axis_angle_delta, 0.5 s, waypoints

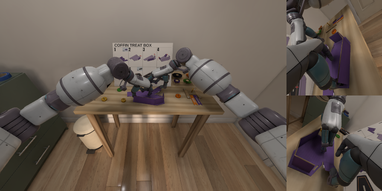R 827 -88 37, 2 14 -99, 10 98 15, 27, tips 24 25 133, 25 91 135, 9 54 93. L 762 3 20, 20 2 -98, -31 95 -4, 44, tips 16 -14 152, 22 -103 153, 8 -54 93. Base. Head 0 40. Camera 253 -1 446, 77 0 -64, 0 -100 0

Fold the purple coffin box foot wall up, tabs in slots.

right position: 0.2 -0.1 0.3; rotation: 0.02 0.48 0.88 0.6; gripper: 2.8; thumb: 0.0 0.0 0.1; index: 0.0 0.0 0.0; middle: 0.0 0.0 0.0
left position: 0.1 0.2 -0.4; rotation: 0.81 0.59 -0.05 1.6; gripper: 4.0; thumb: 0.5 0.1 0.2; index: 0.1 0.6 -0.7; middle: 0.0 0.0 -0.1
base: 0.0 0.0 0.0
head: -0.1 0.0
